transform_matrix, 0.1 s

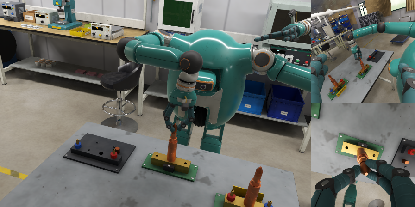R 505 -23 186, 4 -8 -100, 34 -93 9, 7, tips 0 -11 144, 12 12 146, -12 12 146. L 133 241 449, 67 -72 -19, -73 -59 -34, 126, tips 0 75 145, 12 -74 147, -12 -74 147. Base. Camera 1267 120 681, -85 -25 -47, -31 95 6
right matrix: 0.938 0.343 0.042 0.505 0.346 -0.935 -0.083 -0.023 0.011 0.092 -0.996 0.186; gripper: 0.007; thumb: 0.000 -0.011 0.144; index: 0.012 0.012 0.146; middle: -0.012 0.012 0.146
left matrix: -0.127 -0.732 0.669 0.133 -0.368 -0.592 -0.717 0.241 0.921 -0.337 -0.194 0.449; gripper: 0.126; thumb: 0.000 0.075 0.145; index: 0.012 -0.074 0.147; middle: -0.012 -0.074 0.147
base: 0.000 0.000 0.000

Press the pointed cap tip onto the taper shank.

right matrix: 0.938 0.343 0.042 0.505 0.346 -0.935 -0.083 -0.024 0.011 0.092 -0.996 0.182; gripper: 0.000; thumb: 0.000 0.018 0.127; index: 0.012 -0.013 0.134; middle: -0.012 -0.011 0.134
left matrix: -0.126 -0.732 0.669 0.133 -0.367 -0.592 -0.717 0.241 0.921 -0.337 -0.194 0.449
